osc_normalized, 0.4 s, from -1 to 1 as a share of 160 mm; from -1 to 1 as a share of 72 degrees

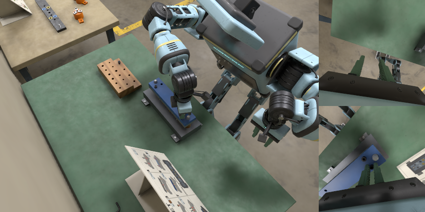R 491 43 126, 0 0 -100, 55 84 0, 12. L 370 333 172, 0 1 -100, 0 -100 -1, 42. Base. Camera 916 437 1028, -35 -44 -82, -76 65 -3

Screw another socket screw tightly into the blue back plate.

[0.003, -0.006, -0.001, -0.001, 0.000, -0.166, 0.99, 0.000, 0.000, 0.000, 0.000, 0.000, 0.000, 0.23, 0.000, 0.000, 0.000]
